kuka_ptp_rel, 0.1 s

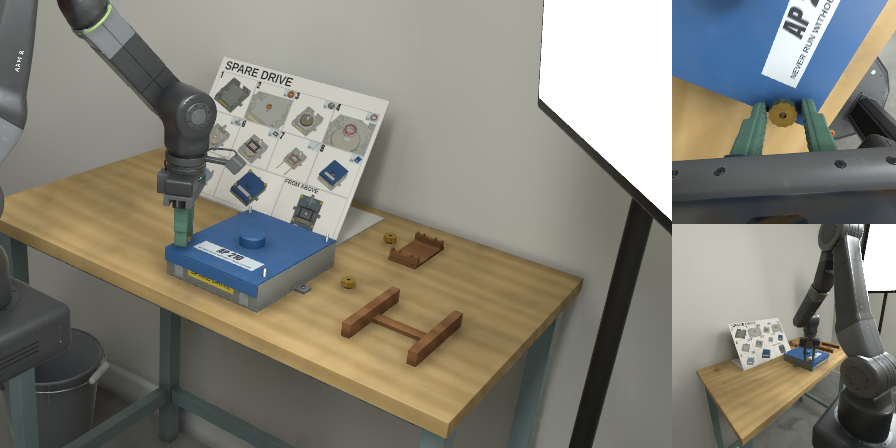R joints 18 27 111 1 43 -137, 378 -172 71, 0 1 -100, -88 -48 0, 34. Torso joints 467. Base. Camera -645 -1076 716, 79 46 -41, 54 -84 9

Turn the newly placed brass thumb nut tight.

GRIP(0.0)
